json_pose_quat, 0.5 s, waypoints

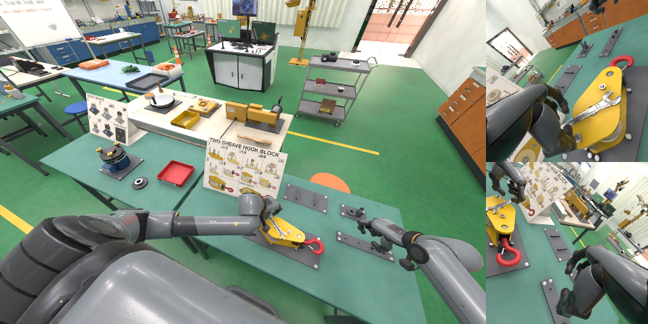R 494 -315 944, 0 1 -100, 81 58 1, 14, tips 17 25 108, 26 68 109, 6 43 75, -13 40 67. L 460 49 886, 0 -2 -100, -87 50 -1, 11, tips 17 -27 107, 26 -65 109, 6 -43 75, -13 -40 66. Base. Camera 123 31 1577, 63 27 -73, 40 -92 0
{"right": {"position": [0.494, -0.315, 0.944], "rotation": [0.000, -0.458, -0.889, -0.006], "gripper": 0.014, "thumb": [0.017, 0.025, 0.108], "index": [0.026, 0.068, 0.109], "middle": [0.006, 0.043, 0.075], "ring": [-0.013, 0.040, 0.067]}, "left": {"position": [0.460, 0.049, 0.886], "rotation": [0.005, 0.499, -0.866, 0.007], "gripper": 0.011, "thumb": [0.017, -0.027, 0.107], "index": [0.026, -0.065, 0.109], "middle": [0.006, -0.043, 0.075], "ring": [-0.013, -0.040, 0.066]}, "base": [0.000, 0.000, 0.000]}

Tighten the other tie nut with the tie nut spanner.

{"right": {"position": [0.495, -0.315, 0.944], "rotation": [0.007, -0.457, -0.889, -0.003], "gripper": 0.016, "thumb": [0.017, 0.024, 0.108], "middle": [0.006, 0.043, 0.074]}, "left": {"position": [0.488, 0.091, 0.893], "rotation": [-0.009, 0.424, -0.905, 0.031]}}
